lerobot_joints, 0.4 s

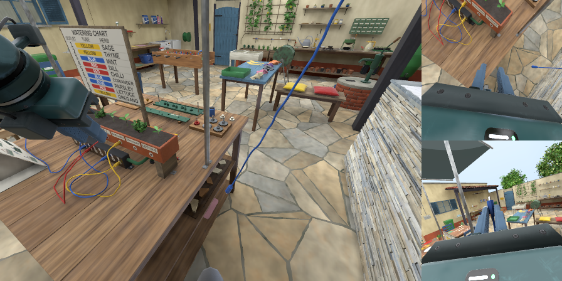R joints 150 53 -80 100 60 -62 52, 408 -238 863, 94 11 31, 12 -99 0, 13. L joints 125 63 -85 133 -82 96 -110, 370 222 409, 50 0 -86, 0 -100 0, 25. Torso joints 483. Base. Head 0 35. Camera 116 1 577, 82 0 -58, 0 -100 0
{"right_j1.pos": 150.1, "right_j2.pos": 53.0, "right_j3.pos": -80.4, "right_j4.pos": 99.6, "right_j5.pos": 60.1, "right_j6.pos": -62.0, "right_j7.pos": 51.6, "right_grip.pos": 12, "left_j1.pos": 125.3, "left_j2.pos": 62.6, "left_j3.pos": -84.9, "left_j4.pos": 132.6, "left_j5.pos": -81.8, "left_j6.pos": 95.6, "left_j7.pos": -109.7, "left_grip.pos": 23, "t1.pos": 482.5, "forward.pos": 0.0, "left.pos": 0.0, "turn_left.pos": 0.0, "pan.pos": -0.1, "tilt.pos": 35.4}

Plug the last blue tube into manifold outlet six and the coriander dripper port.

{"right_j1.pos": 150.2, "right_j2.pos": 52.9, "right_j3.pos": -80.4, "right_j4.pos": 99.6, "right_j5.pos": 60.1, "right_j6.pos": -62.0, "right_j7.pos": 51.6, "right_grip.pos": 0, "left_j1.pos": 125.3, "left_j2.pos": 62.8, "left_j3.pos": -84.8, "left_j4.pos": 132.7, "left_j5.pos": -81.7, "left_j6.pos": 95.6, "left_j7.pos": -109.7, "left_grip.pos": 23, "t1.pos": 482.5, "forward.pos": -1.1, "left.pos": 2.4, "turn_left.pos": -0.3, "pan.pos": -0.2, "tilt.pos": 35.4}
